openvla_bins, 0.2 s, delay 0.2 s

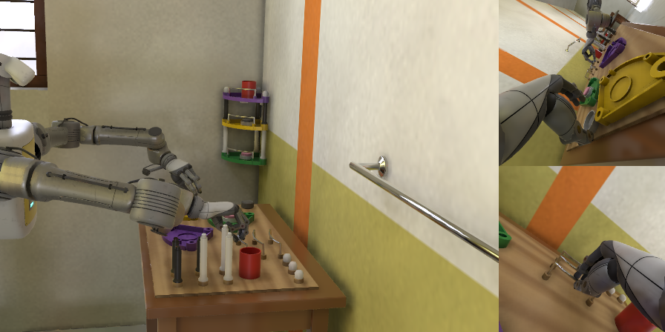R -33 204 1839, 46 84 29, 87 -50 6, 2, tips 17 41 134, 25 59 136, 7 60 135, -11 44 70. L -204 98 2274, 55 84 0, -39 25 88, 64, tips 12 -11 134, 26 -91 136, 7 -90 136, -11 -43 72. Base. Camera 663, 3 -98 -22

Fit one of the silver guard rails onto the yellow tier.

128 124 127 128 128 128 0 128 128 128 128 128 128 128 127 127 128 128 126 128 128 128 128 128 128 157 128 128 128 128 128 128 128 128 128 128 128 128 128 128 128
